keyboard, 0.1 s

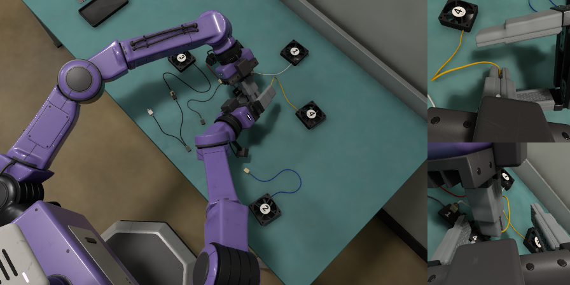R 104 862 419, 55 33 77, 66 -74 -15, 90. L 102 875 422, 52 64 -57, -74 1 -67, 4. Camera 921, -1 95 32, 100 1 0

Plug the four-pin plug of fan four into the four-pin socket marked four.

R> z4 L> f1 x4
